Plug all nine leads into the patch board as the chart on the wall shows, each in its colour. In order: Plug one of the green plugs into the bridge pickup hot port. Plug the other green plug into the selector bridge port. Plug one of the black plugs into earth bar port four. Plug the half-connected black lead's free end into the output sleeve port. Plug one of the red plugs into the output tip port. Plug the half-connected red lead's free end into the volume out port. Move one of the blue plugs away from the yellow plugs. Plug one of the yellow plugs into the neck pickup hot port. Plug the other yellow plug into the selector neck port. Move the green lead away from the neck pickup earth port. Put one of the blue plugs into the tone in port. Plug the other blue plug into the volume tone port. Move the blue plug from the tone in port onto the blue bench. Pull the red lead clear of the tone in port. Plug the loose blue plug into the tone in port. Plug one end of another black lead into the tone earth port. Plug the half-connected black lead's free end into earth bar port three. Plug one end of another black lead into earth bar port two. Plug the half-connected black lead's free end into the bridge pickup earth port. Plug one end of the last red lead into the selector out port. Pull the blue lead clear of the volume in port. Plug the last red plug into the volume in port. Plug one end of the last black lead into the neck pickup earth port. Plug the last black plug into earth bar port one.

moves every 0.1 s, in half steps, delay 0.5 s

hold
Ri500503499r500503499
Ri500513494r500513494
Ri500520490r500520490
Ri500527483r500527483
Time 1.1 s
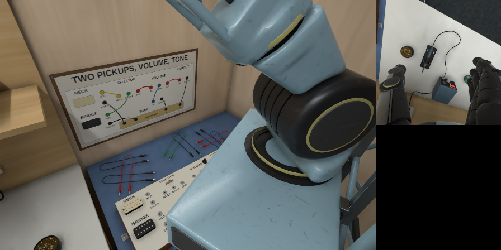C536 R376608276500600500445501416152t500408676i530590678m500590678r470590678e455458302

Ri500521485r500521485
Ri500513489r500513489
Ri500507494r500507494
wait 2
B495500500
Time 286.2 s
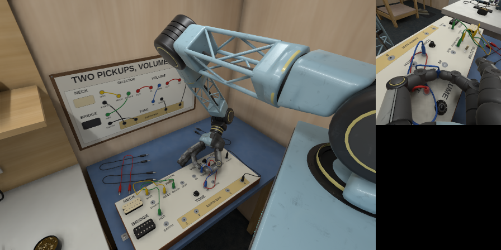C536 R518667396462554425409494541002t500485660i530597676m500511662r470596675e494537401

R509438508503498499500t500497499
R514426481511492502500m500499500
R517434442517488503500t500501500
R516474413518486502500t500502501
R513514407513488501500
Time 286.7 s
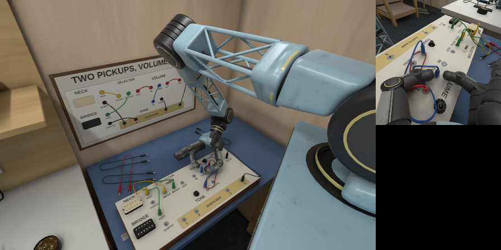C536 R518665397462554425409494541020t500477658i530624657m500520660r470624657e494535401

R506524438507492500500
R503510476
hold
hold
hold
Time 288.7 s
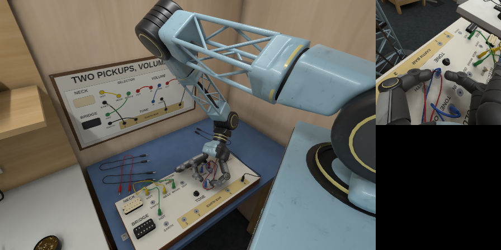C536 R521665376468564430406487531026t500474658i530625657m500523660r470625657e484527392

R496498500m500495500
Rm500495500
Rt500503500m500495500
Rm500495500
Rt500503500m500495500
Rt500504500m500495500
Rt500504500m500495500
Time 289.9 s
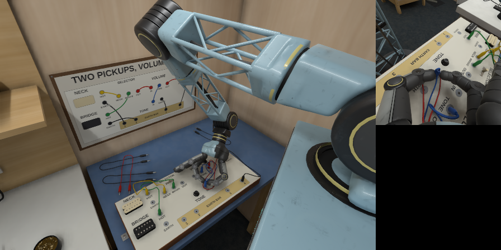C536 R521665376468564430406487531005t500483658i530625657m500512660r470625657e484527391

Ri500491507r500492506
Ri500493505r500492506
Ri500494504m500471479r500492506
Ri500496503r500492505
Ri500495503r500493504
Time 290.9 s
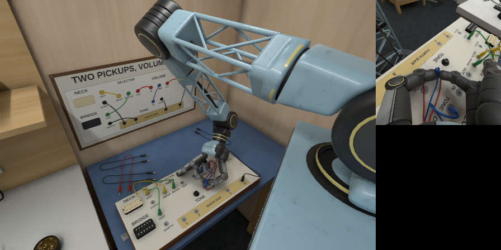C536 R521665376469564430406487531003t500484659i530609669m500510660r470607671e484527391

R500494500i500494503m500471478r500496501
R500490500
R500486500i500496502m500470478r500497501
R498486499i500497501
R498490499
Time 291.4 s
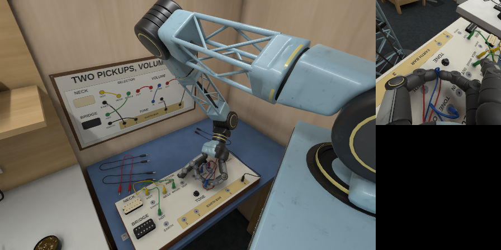C536 R521665376469564430406487531003t500484659i530603673m500510661r470599674e484527391

Rt500518488i500497501m500474482r500498501
Rt500515491i500494502m500479487r500494503
Rt500511493m500484491
Ri500498501r500498501
Ri500502500r500502499
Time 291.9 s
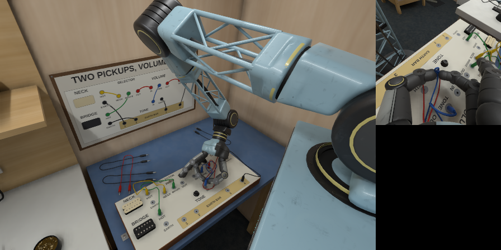C536 R521662376468564430406487531003t500484660i530596676m500510661r470595676e484524391

R497500501
R492500502
R483500504i500501499r500502499
R475500506
R467500508
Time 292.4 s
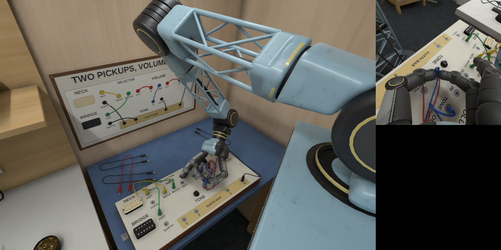C536 R521662376468564430406487531003t500484659i530591678m500510661r470590678e484524391

R463500510
R465500511
R472500511
R482500506
R493498503
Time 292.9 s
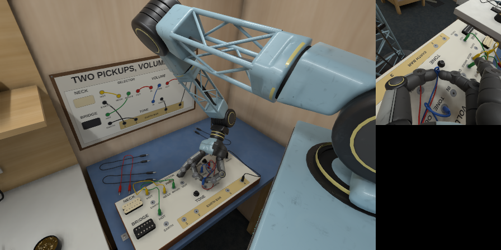C536 R517662377468564430406487531003t500484659i530593677m500510661r470593677e482523389

R503494499
R510488499
R519484496
R526484493
R532490490
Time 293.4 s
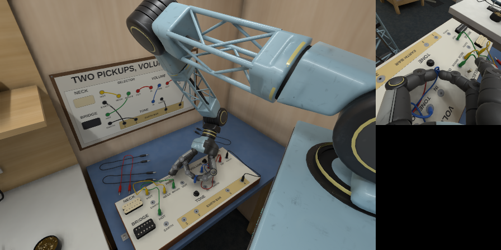C536 R510662379469564430406487531003t500484659i530594676m500510661r470594677e481522387

R535496489
R532504490
R526508493
R517510496
R509510496
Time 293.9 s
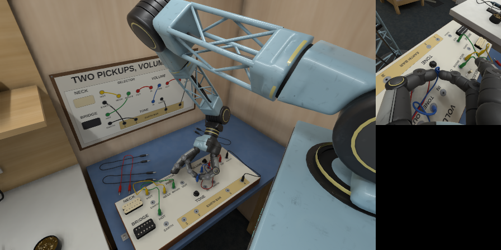C536 R514659378468564430406487531003t500484659i530594676m500510661r470594677e482520388

R504508498
hold
hold
hold
R504494512
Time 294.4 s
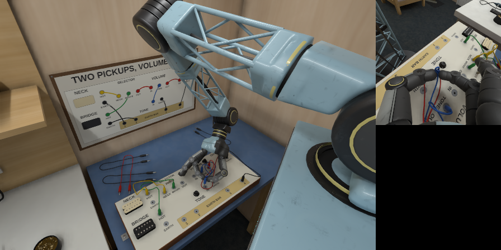C536 R521660376468564430406487531003t500484659i530594676m500510661r470594677e484523391

R510490522
R515488533
R516492536
R513496529
R507500519
hold
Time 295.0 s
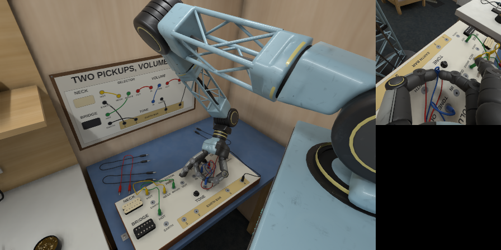C536 R521660378468564430406487531003t500484659i530594676m500510661r470594677e485523392

hold
R500500500
hold
R499500497
R494500487
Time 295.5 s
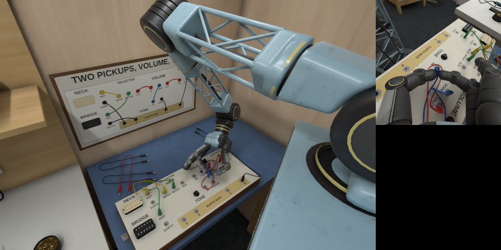C536 R524659384468564430406487531003t500484659i530594676m500510661r470594677e488523394

R489502476
R487508468
R486512465
R489512472
R493510481
R496506481
R496502476
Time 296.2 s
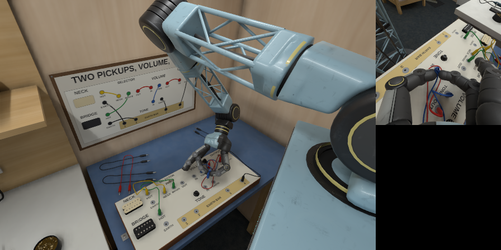C536 R523659381468564430406487531003t500484659i530594676m500510661r470594677e486523393

R496500476
R496500483
R502500501
R504498517
R505498522
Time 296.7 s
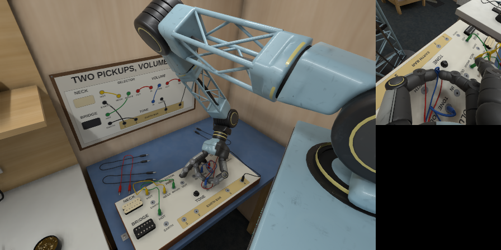C536 R521662375468564430406487531003t500484659i530594676m500510661r470594677e484523391

R503498518
R501500510
R500502504
R500504500
R500506500
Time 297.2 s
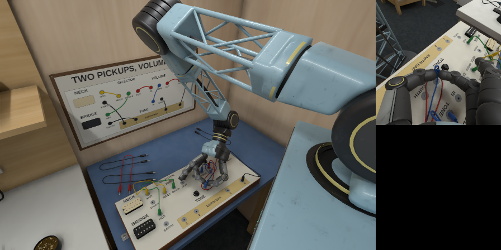C536 R521662374468564430406487531002t500484659i530594676m500510661r470594677e484523391

R500508500
R500508500
R500508500t500513492i500501500m500481488r500501500
Rt500514491m500478485
Rt500516490m500476483
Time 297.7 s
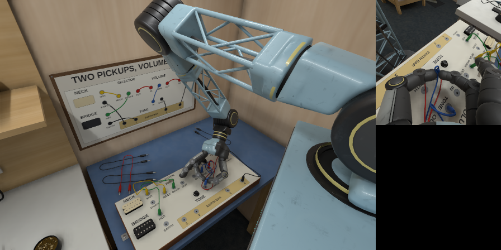C536 R521662376468564430406487531002t500484659i530594676m500510661r470594677e485524391

Rt500518489m500473481
R500502500t500520487m500470477
R500496500
R498486499t500520486
R499478497t500519487i500499500m500471478r500499500
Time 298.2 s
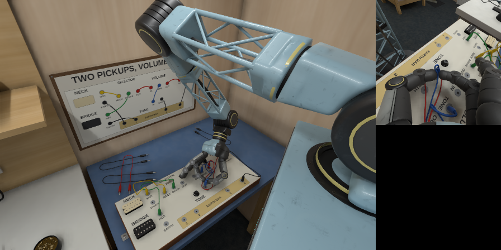C536 R521663376468564430406487531002t500485659i530595676m500510661r470595676e485525392

R501478498t500516490i500496501m500475483r500496501
R502486501t500513492i500494502m500480487r500495502
Rt500511494i500497501m500483490r500497501
Rt500511493i500501500r500501500
R500500500i500503499r500503499
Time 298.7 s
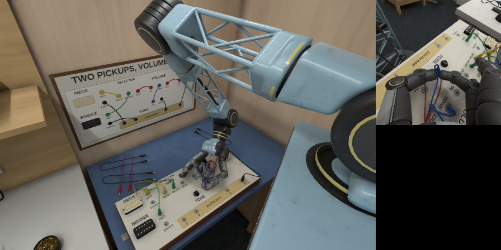C536 R521661376468564430406487531002t500485659i530594676m500511662r470594677e484522391

hold
R508504505
R517508511
R523510516i500502499r500501499
R521508515
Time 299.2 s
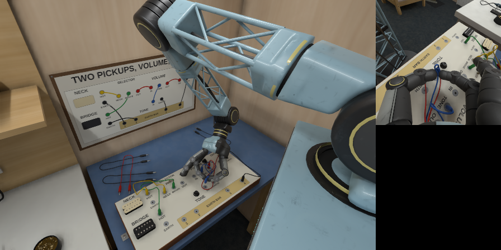C536 R521659376468564430406487531002t500485659i530592677m500511662r470592677e484521391

R514504508
hold
hold
hold
R500490493510502499500
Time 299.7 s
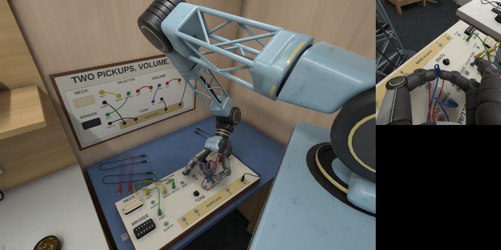C536 R525661379468564430406487531002t500485659i530594676m500511662r470593677e487524394

R500482481520504498500
R501484465526504500500t500512492m500482488r500501500
R502496452529504499500t500511493m500483489
R503508450530504497500
R504514453530506497500t500513492m500480487
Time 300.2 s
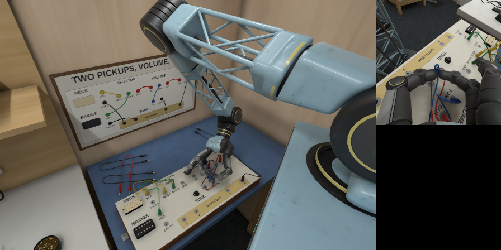C536 R525660379468565431406487531002t500485659i530594676m500511662r470594676e487522393

R502516466524504499500t500514491m500477485
R501514479517502499500t500516489m500475482
R500512493510502499500m500476483r500499500
R497512498t500512492i500497501m500481487r500496501
R498512499t500511493i500498501m500483489r500498501
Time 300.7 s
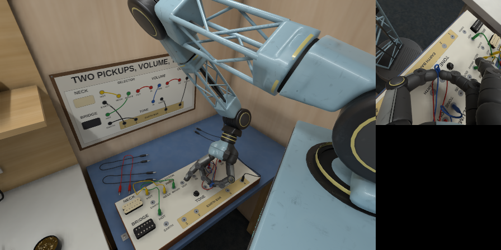C536 R526661368466581451407480531002t500485659i530594676m500511662r470595676e482512386

R498510496i500499501
R499508494t500512493i500501500m500481489r500502500
R497510493t500514491m500479486
R497510493t500515490i500501499m500476484e496510495
R497508493t500517488m500474481e495514492
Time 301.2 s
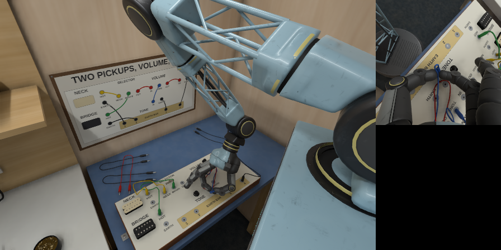C536 R526664366466584459408477531002t500485659i530593677m500511662r470592677e481513385

R499506494t500519487m500471479
R499506494t500520485m500469476
Rt500520486
R500504496
Rt500519487m500471479
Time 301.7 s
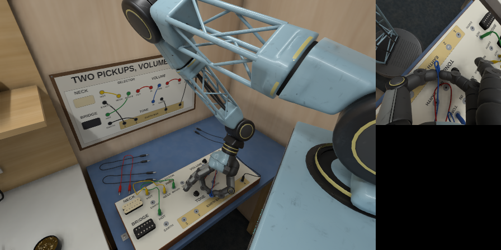C536 R525666364466585459407477530002t500485659i530594676m500511662r470594677e480515384

Rm500470478
R501500498498498499500t500520485m500469476
R498498496503488495500
R497496493510480492500
R495498490515474491500t500519487m500471479
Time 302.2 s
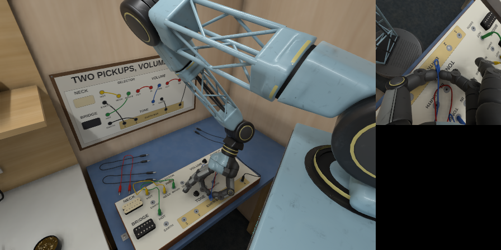C536 R525667363466585459407477530002t500485659i530594676m500511662r470594677e479516384

R496500488517474487500t500516489i500498501m500475483r500498500
R495502490523476486500t500513492i500496502m500480488r500497501
R495504490527478486500t500514491i500498501m500479486
R496508491530482486500t500516490i500501500m500476484r500501500e442496396
R498508492531488484500t500517488m500474481r500502499e445506388
R497508493533494485500t500519487i500502499m500471479e448512383
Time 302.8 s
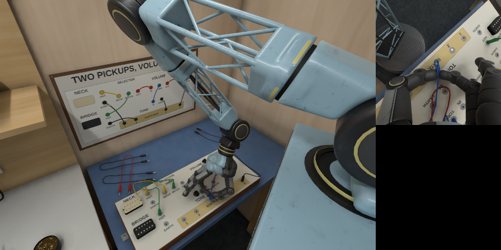C536 R525666362475588460404480518002t500485660i530594676m500511662r470594677e473513376

R497512493532498487500t500521485m500469476e453522383
R499514494526500488500e460526395
R499514497519500488500r500498501e470524413
R498514499509500489500
R498514499504500490500
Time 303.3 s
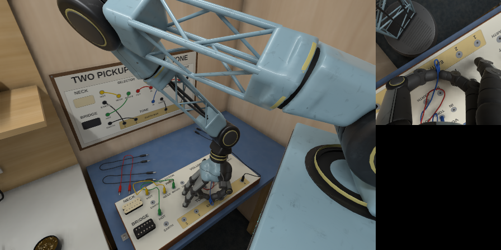C536 R524667361491597479401490497002t500485660i530593677m500510662r470595676e460511352

hold
hold
Ri500499501m500469477
Rt500515489i500506497m500477483r500504498
Rt500503495i500518491m500494493r500516491
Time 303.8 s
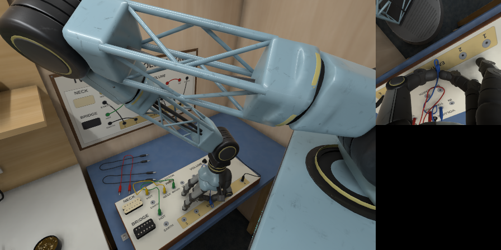C536 R524668360496600500400496495002t500485660i530596675m500510662r470597675e452516331

Rt500495499i500524485m500507498r500524485
Rt500494499i500513491m500509499r500515490
Rt500494500i500508493m500510501r500514489
Rm500504501r500507494
Rt500499500i500507494
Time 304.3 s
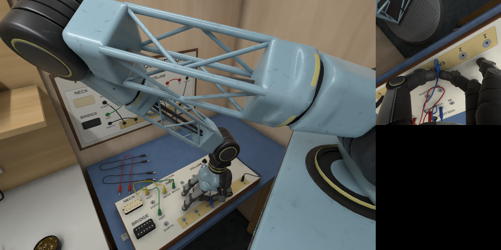C536 R524668360496600500400496495002t500485660i530600673m500510661r470600673e452517330

Ri500507494
Ri500507493
Ri500505495
Ri500505495
Ri500505496
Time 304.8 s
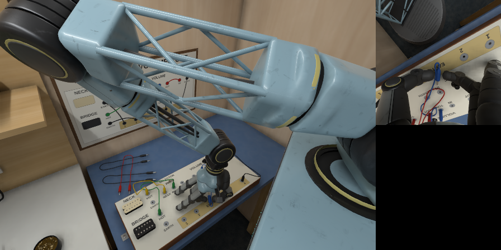C536 R524670360499600500400499495017t500479658i530617663m500519660r470624657e452516329

hold
hold
R499500497
R500500493
R500500488
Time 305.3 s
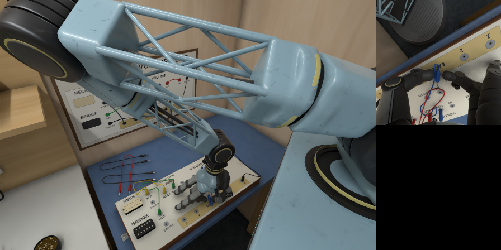C536 R524670360500600500400500495017t500479658i530621660m500519660r470625657e452516329

R501500487
R501502487
R502502489
R501502494
R499504497
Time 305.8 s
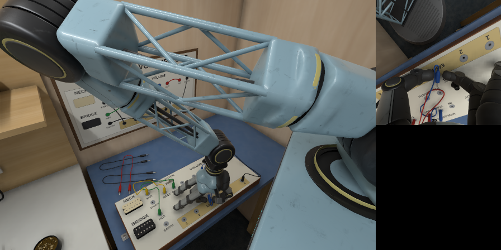C536 R524670359500600500400500495017t500479658i530625657m500519660r470625657e451516327

hold
R500504500
hold
hold
R498502503
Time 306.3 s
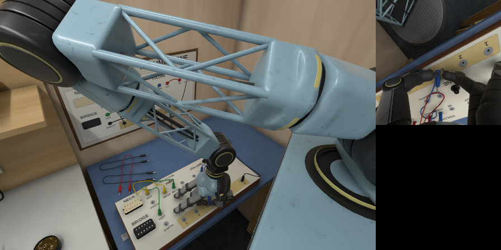C536 R524670357500600500400500495016t500479658i530625657m500519660r470625657e451517326

R496502507
R495502511
R497502512
R497502512
R498504511
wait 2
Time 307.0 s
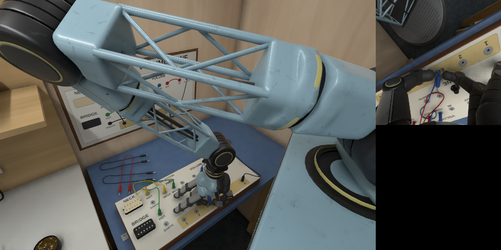C536 R524670357500600500400500495016t500479658i530625657m500518660r470625657e451516326

Rm500500501
Rt500499501
Rt500501501m500499501
R496504502t500504501m500495501
Rm500495500
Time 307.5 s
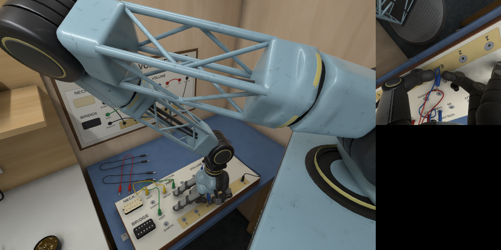C536 R523670359500600500400500495015t500480657i530625657m500518660r470625657e452516328

R494506501t500504500m500495500
Rt500504500m500495500
R496508500m500501500
Rt500503500
R497508501t500503501
Rt500503501m500501501
Rt500503501m500501501
